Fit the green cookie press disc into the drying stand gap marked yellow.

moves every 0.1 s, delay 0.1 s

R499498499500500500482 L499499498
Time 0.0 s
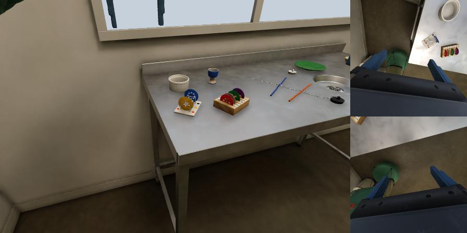C534 R608535361500600500595500530110e672493252 L472521390500600500595500531110e375520331

R494500504500499500500
R485502511500497500464 L499498499
R476505520500495500500
R468508528500494500500
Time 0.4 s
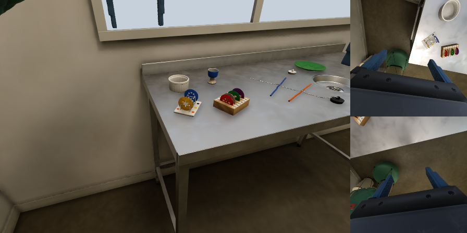C534 R604536364500600500594500533077e672493257 L472521391500600500595500531110e375520331

R465511530500494500482e500515561
R467511527501494500500e498515557
R470511526501494501482e485489542
R469510526501494500500e472465533
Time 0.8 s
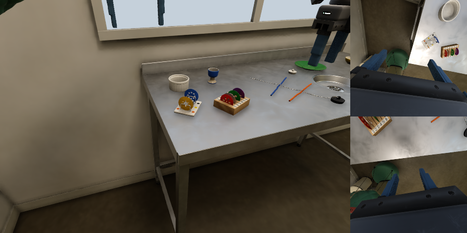C534 R590542377500600499591500542046e671496278 L472521390500600500595500531110e376520330

R465512528501494500482e469467538
R464515530501494500500e471478544 L498499498
R464519532501493501500e471484547
R465521532500493501500
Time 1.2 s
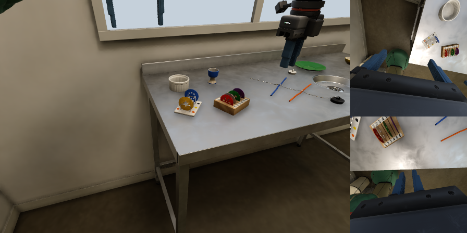C534 R576548390501600500587499550020e660483292 L472521390500600500595500531110e376520331

R465522531500492501500
R465523530501492501500
R466525528502492500500
R471526524501492500500
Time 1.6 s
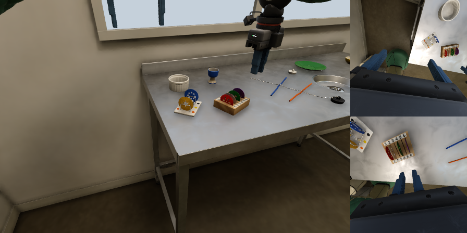C534 R561559403500600499581500559020e647478310 L473521390500600500595500531110e376520330

R475526520501492501500
R483522514501493501500
R490517509501495500500 L500498498
R494508504501497500500
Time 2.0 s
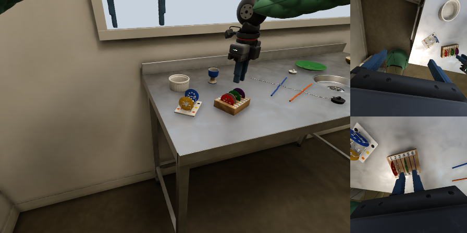C534 R552570411500600499574500567020e638478323 L473521390500600500595500531110e376520330

hold
R499498499
hold
hold
hold
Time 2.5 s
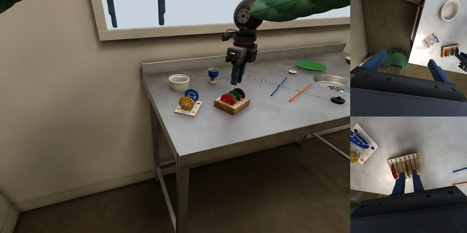C534 R551572412500600500573500569020e636478325 L473521390500600500595500531110e376520330

R500498498
R500496497
hold
hold
hold
